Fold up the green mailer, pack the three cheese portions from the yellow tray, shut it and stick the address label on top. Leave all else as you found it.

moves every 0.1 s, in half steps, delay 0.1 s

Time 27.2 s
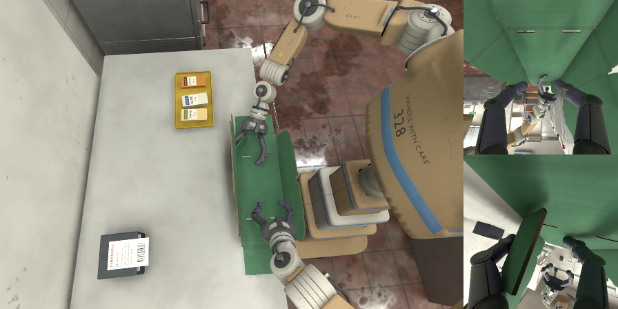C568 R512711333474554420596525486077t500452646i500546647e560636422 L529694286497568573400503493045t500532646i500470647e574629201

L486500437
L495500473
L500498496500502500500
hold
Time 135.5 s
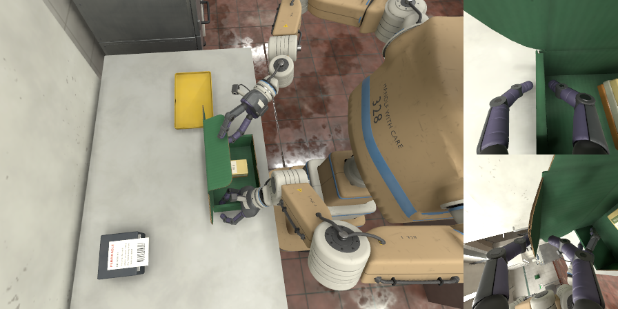C568 R495655327435525428533594504025t500479646i500520646e549631434 L493709288431572493490500599025t500521646i500479646e547621253

R530484522500500500500 L551428496503498486500
R529488526 L545418489510496480500
R523492530501500498500 L532420478521492478500
R515494540501500492500 L520436469537484482500
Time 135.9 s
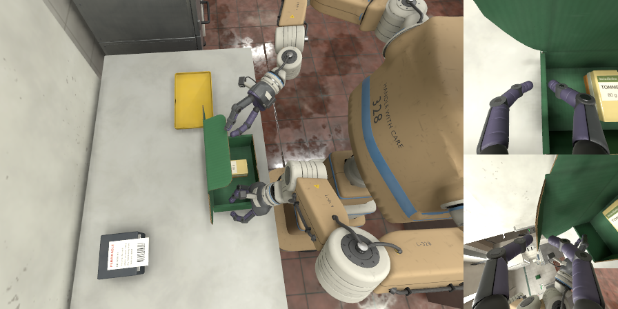C568 R500652332435526429534594503025t500479646i500520646e552629439 L502696288438578495489497599025t500521646i500479646e548610247

R506496547501498485500 L512454468546478485500
R501498549502496477500e530462533 L509464469549476489500
R496500550502496471500e525458529 L508468473548476491500
R494500549503498469500e520462520 L508470473548474491500
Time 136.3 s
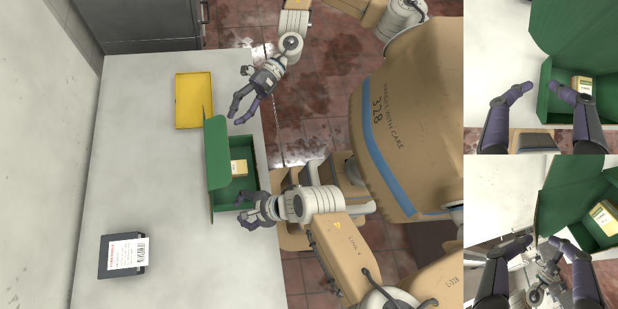C568 R502652342438533428543590504025t500479646i500520646e559624447 L505686282447584512474470592025t500521646i500479646e555606226

R495500547503498469500 L507470471550472487500
R494500543503498469500 L504468472547474484500
R491502541501498468500 L500464472545474478500
R486504544501498468500 L494460470542474473500
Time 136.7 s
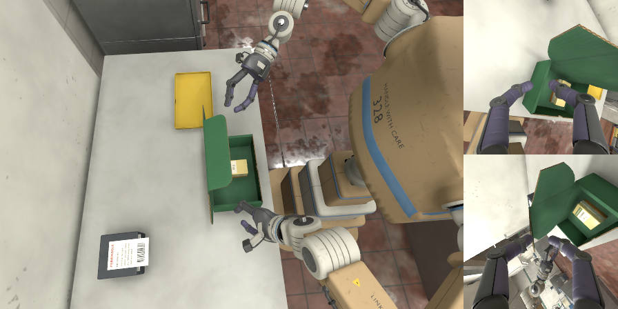C568 R501653352448546428562578506025t500479646i500520646e563618451 L506680277450581531454445569025t500521646i500479646e566610208

R476506546501498468500 L487458472541476471500
R467508543501498470500 L481458471541478471500
R458512538499498470500 L475462471542478469500
R454514532499496468500 L469466473540478468500
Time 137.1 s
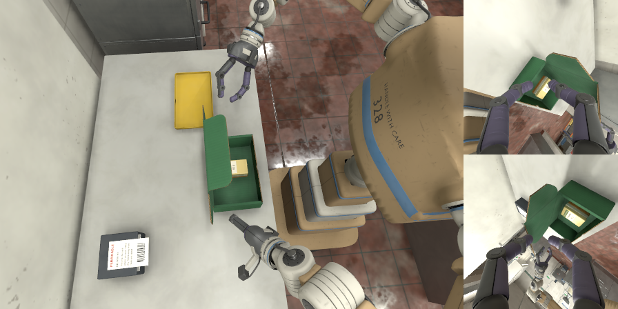C568 R496655361461557427578562507025t500479646i500520646e563615451 L504671271459578547431440541025t500521646i500479646e573611201

R450518524501496468500 L465474478538476467500
R452520514502498471500 L463482484535476464500
R452522503502500471500 L459486491531474463500
R453528493502502471500 L449492498528472461500
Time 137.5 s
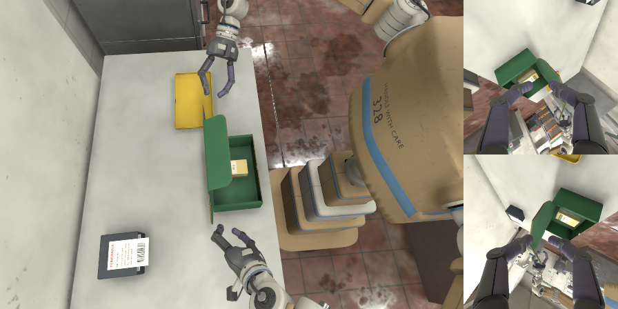C568 R485660366478564427590543510025t500479646i500520646e554613441 L496666267468572562413452511025t500521646i500479646e571613202

R461526490504502478500 L452496501521476467500
R479514494 L473496503512486481500
L495496502
R507496503
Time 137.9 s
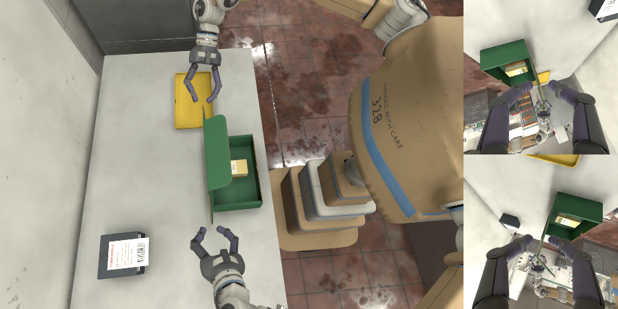C568 R477665365488568428596527510025t500479646i500520646e544611425 L487665267474568568404473490025t500521646i500479646e563614210

hold
hold
hold
hold
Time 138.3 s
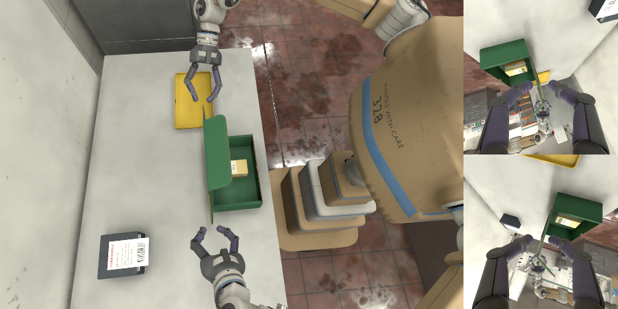C568 R477665365488568428595528510025t500479646i500520646e544611425 L487665267474568568404473490025t500521646i500479646e563614211

hold
L506496502
R506496502
hold
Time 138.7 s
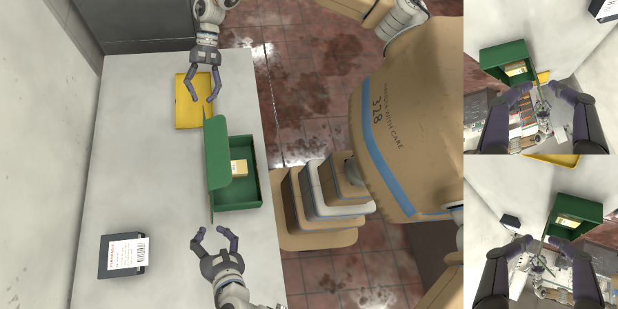C568 R477665365487568428595528510025t500479646i500520646e544611425 L487665267474568568404472490025t500521646i500479646e563614210

R506498500
hold
Rt500504500i500498501 L504498501t500497500i500503500
R504508489t500505500i500496501 L503508514t500495500i500504500
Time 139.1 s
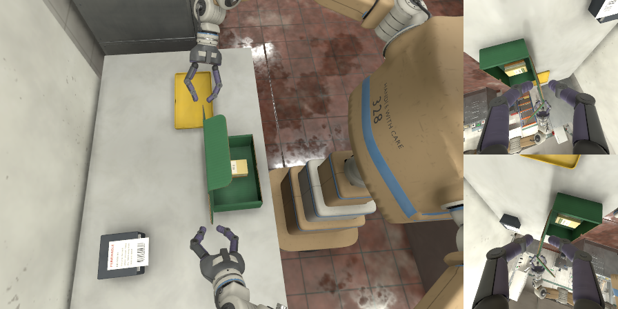C568 R477665365487568428595528510025t500479646i500520646e545611426 L487665267474568568404472490025t500521646i500479646e563614210

R505522474t500504500i500496500 L502522529t500498500i500502500
R506532466t500506498i500491497 L501532537t500490497i500515495
R506530466t500503500i500497500 L499530536t500498499i500503499
R506520479t500505500i500496500 L501518526t500490496i500513495
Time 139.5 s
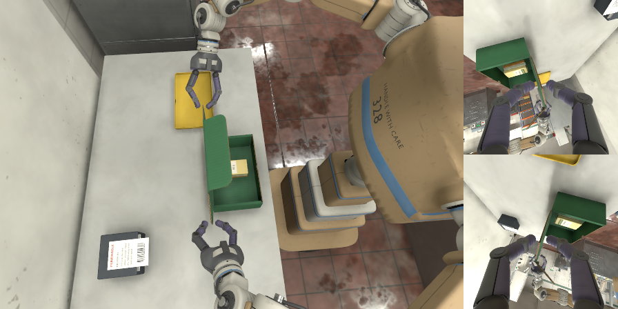C568 R478669361488568428596528510015t500484646i500516646e544614424 L487669272474568568404473490015t500516645i500484646e562616212

R505506491i500498501 Lt500499502i500500503
Rt500504500i500496500
Rt500505500i500496500 Lt500501500i500501500
Ri500496500 Lt500484492i500523488
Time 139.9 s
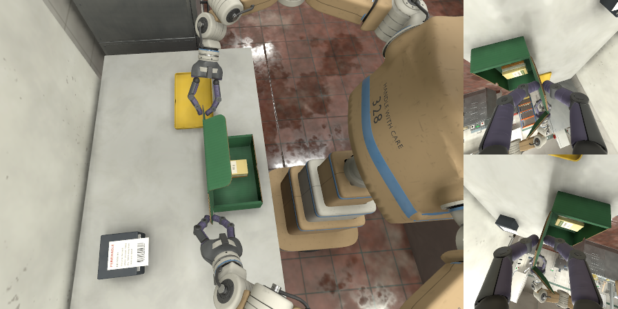C568 R478672358488568428595528510006t500489646i500512646e543616424 L486672275474568568404472490005t500511646i500490646e561618213

Rt500505500i500496500 Lt500474485i500536476
R504498500t500504498i500494497 Lt500473485i500536475
Rt500515492i500478488 Lt500475485
Rt500524484i500464475
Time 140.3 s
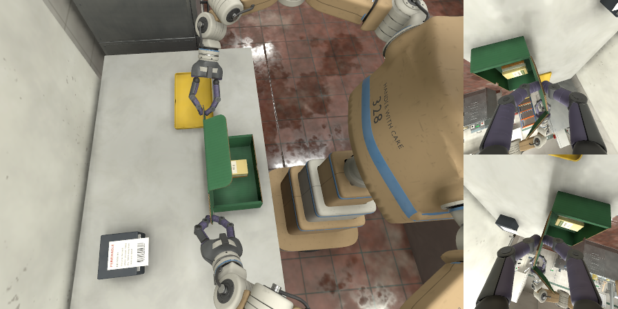C568 R478672358487568428595528510001t500492647i500510647e543616424 L486672275474568568404473490000t500508644i500494644e561618213

R504498500498502499500t500527481i500461471 L504498500
R517498500499516497500t500527482 L514498503500486500500i500536475
R531498497501532496500t500526483i500462473 L528498506499468497500e528512459
R541498494501542496500e532520563 L536498512501458496500
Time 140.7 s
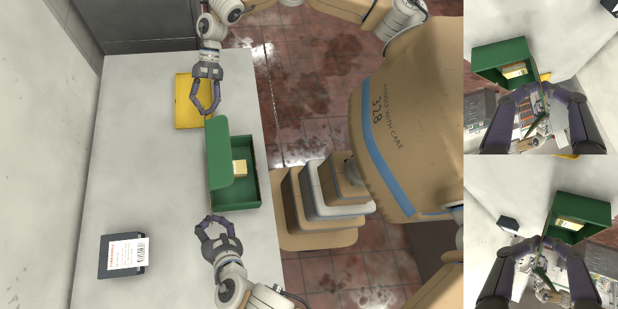C568 R479672358485568428596527505000t500495645i500508645e544617427 L487672275471568567405473487000t500507644i500494644e562619211

R540496490497546497500 L537498514504454495500
R538496484493546495500 L534498517508456497500
R536496479491544495500 L530498522510458497500
R533498474489544496500 L526498527512458496500
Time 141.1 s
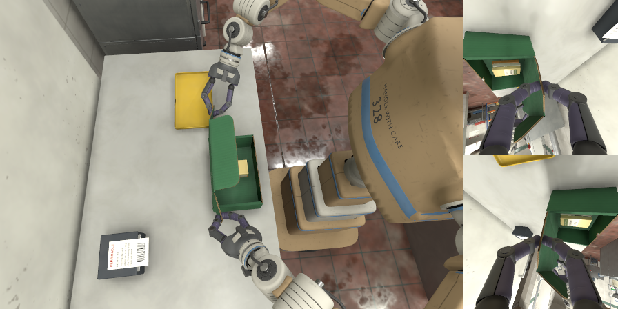C568 R486673357465569436594524474000t500495645i500507645e552621439 L494672277454568556413476457000t500507644i500494644e570622203

R532496472487542495500 L523498530514458497500
R531498469483542494500 L522500532516460497500
R530500466481542493500 L522502532519460496500
R526502465481540493500 L520504531520460497500
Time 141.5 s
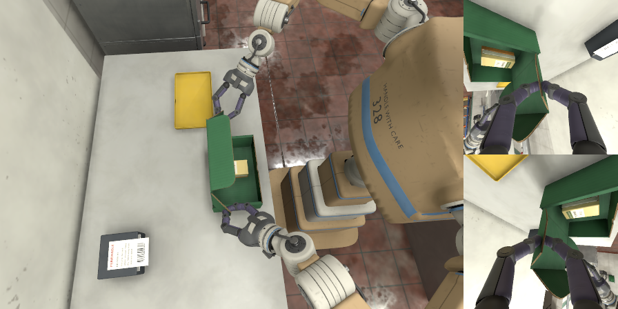C568 R492673353449565444581516444000t500495644i500508645e553624441 L498672281439565546430484430000t500507644i500494644e570625202

R524502464481538493500 L515504534521462495500
R522502464481540493500i500461471 L513506535521462495500e464504538
R519504462479540492500 L510508536521462495500
R520508465479536494500t500524485i500460470 L514512531520466497500
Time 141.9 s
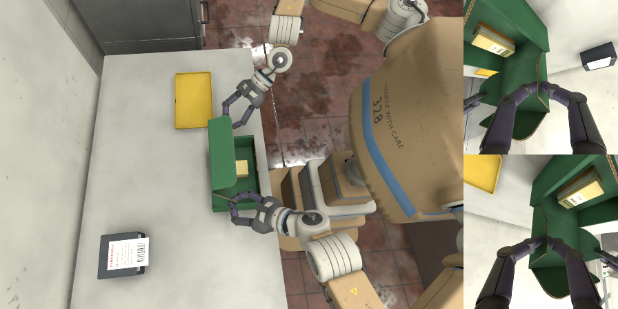C568 R496673347436561453561503421000t500496644i500509646e549627435 L501673287429560536453498412000t500506643i500493645e565627208

R525514469481532495500e469510446 L521518525520470497500t500478487i500537473
R532524478484522498500e484518462 L528528517515478499500
R538534489489510500500 L533536508508490501500
R540544496493502502500 L536546505506498502500
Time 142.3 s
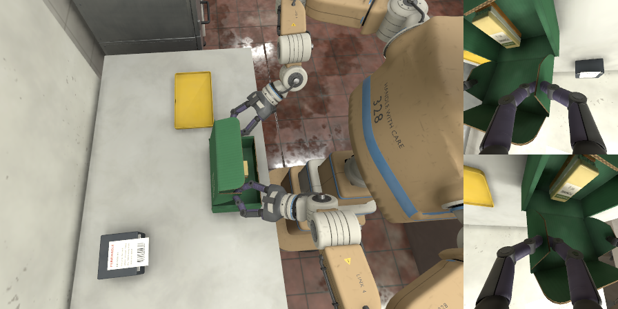C568 R500676343428557461541489409000t500496643i500509647e544629425 L504676291422556529473512404000t500506643i500493645e560629216

R536546496495498502500t500522487i500459469 L530550505503502503500t500479488i500538471
R531548497495496502500 L528550504504504506500
R526546499496494505500e551572545 L525546503504506506500e562574461
R516534504498496506500e546558532 L515532495502504505500e546556475
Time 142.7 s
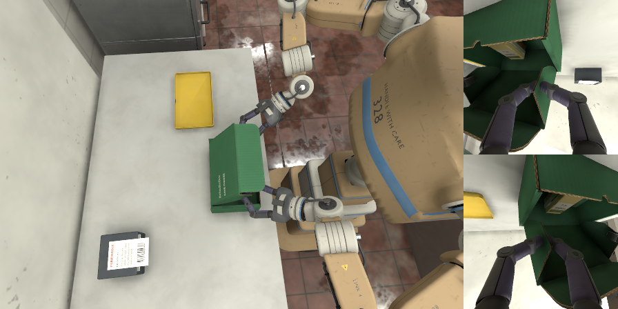C568 R507686342426553459540486409000t500497643i500509647e549640431 L511686292421553530474515405000t500505642i500493645e566642211

R509516505499496504500 L507514494500502504500
Ri500458467
hold
R503504499
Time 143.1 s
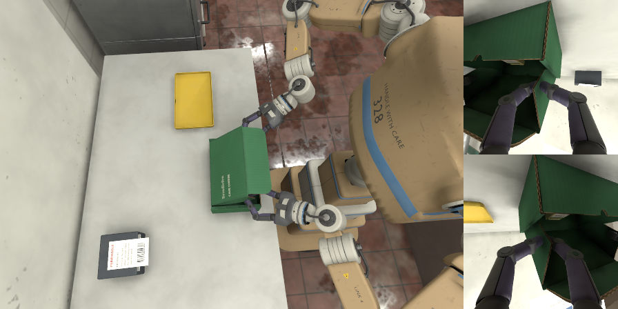C568 R508690343425551457541485410000t500497643i500509647e555648435 L512689291420551531472515405000t500505642i500493645e573649207

hold
Lt500480489i500539470
Rt500520488 L502502501
hold
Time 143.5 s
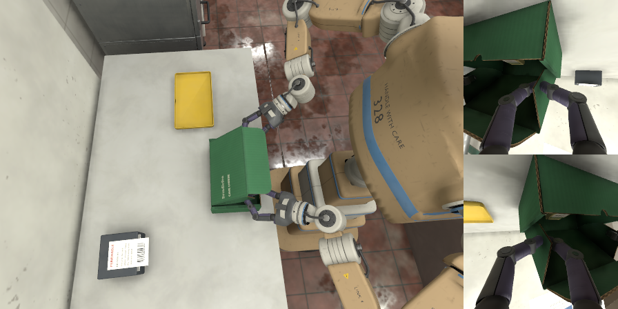C568 R508690344425551457542485410000t500497643i500509647e555648435 L512689291420550531472515405000t500505642i500493645e573649207

hold
L502500501t500490495i500522487
Rt500520489i500457466 L504498501t500500499i500501500
L506496502501502498500t500502500i500498500
L508496501t500504500i500496500
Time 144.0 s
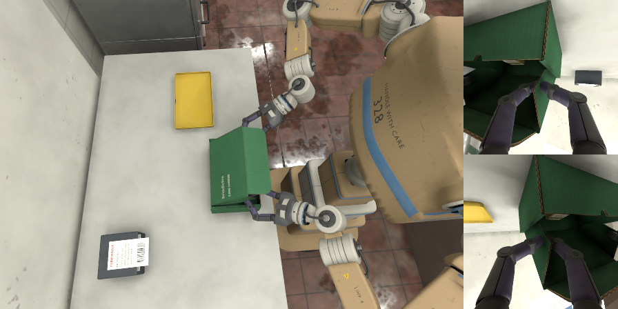C568 R508690344425551457542485410000t500497643i500509647e555648435 L512689291420550531472515405000t500506643i500492646e573649207

L511496500501504498500
L516496497503506497500t500499500i500500499
L527494495511514487500t500507501i500492500
L537496486516522476500t500511502
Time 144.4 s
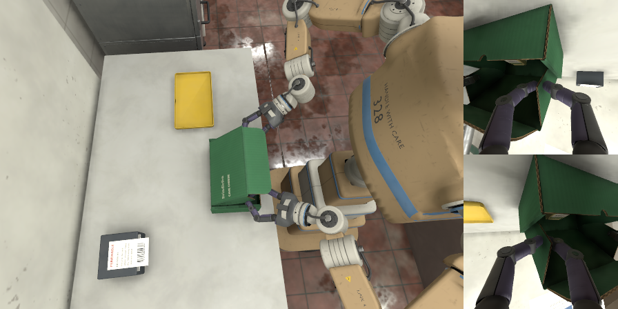C568 R508690344425551457542485410000t500497643i500509647e555648435 L514689291421551534470516406006t500511643i500489646e574647206

L540498468513528473500t500513502i500492501
L534496451507530477500t500507502
L521484433492536486500t500500501
Rt500519490i500457465 L509470426477540498500t500505500i500491500
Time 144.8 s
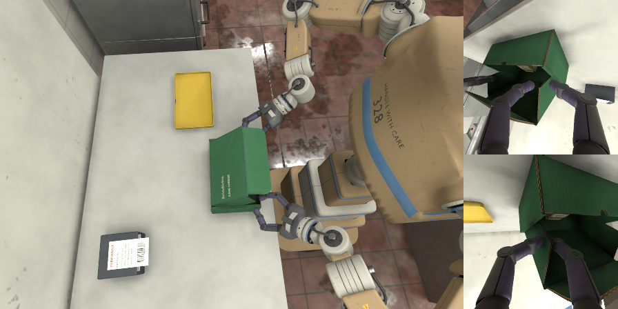C568 R508690344425551457542485410000t500497643i500509647e555648435 L522689286438559552457530415026t500523646i500481646e582637195

L494452453467542502500t500517500i500480500
L483440489463540501500i500481500
L473428513461538500500t500512500
L474424524461540500500i500494500
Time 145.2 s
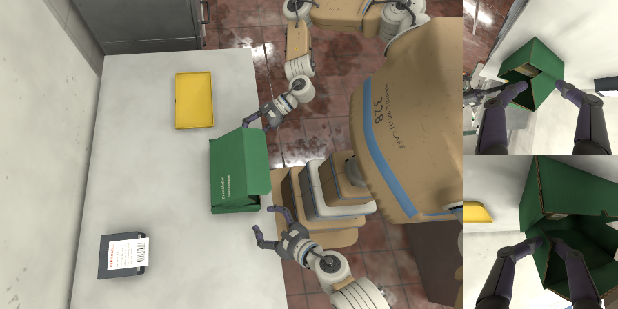C568 R508690343425551457542486410000t500496643i500509647e555648435 L522682276452568555437517424047t500533646i500469647e583624193

L479430537466544500500e427418569
L483442549471546498500e429428580
L483454566474548495500e427438596
L481462583477548493500
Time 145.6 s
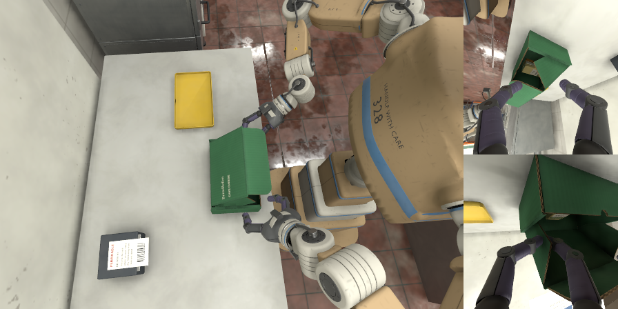C568 R508690343425550457542485410000t500497643i500509647e555648435 L518669282468582548417500444063t500540646i500461647e568609205

L483478596481546488500
L483496602483544483500
Ri500457463 L484516603488538476500
L488530594495530473500
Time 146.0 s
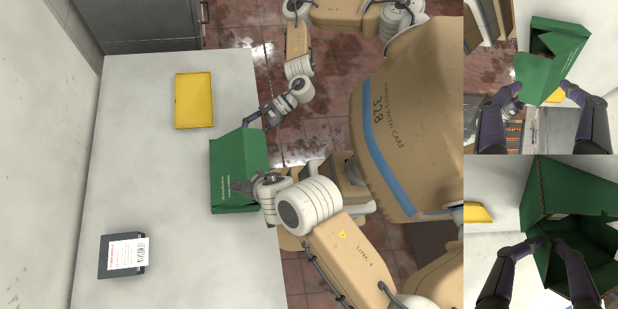C568 R508690344425551457542485410000t500497643i500509647e555648435 L514663299491590542403501476064t500541646i500460647e554599233

L494520560500516483500
hold
hold
hold
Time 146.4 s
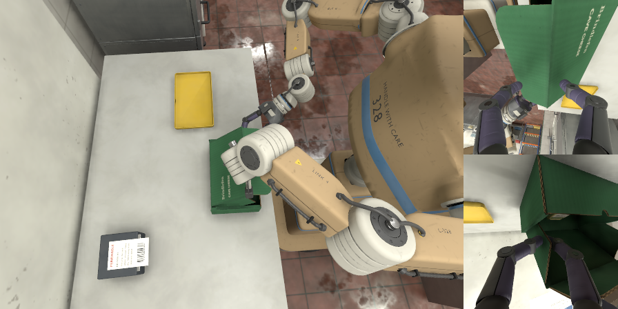C568 R508690344425551457542485410000t500497643i500509646e555648435 L512668316512592538401516494064t500541646i500460647e551599257

Rt500518491 L503498499
hold
hold
hold
